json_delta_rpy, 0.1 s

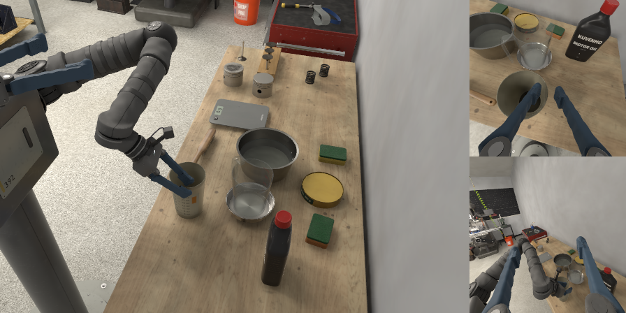R 348 -56 1504, 49 87 -7, 87 -49 2, 124. L 510 93 1055, 67 9 -74, 13 -99 0, 30. Camera 736 -598 1845, -10 73 -68, 98 18 5

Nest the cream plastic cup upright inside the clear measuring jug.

{}
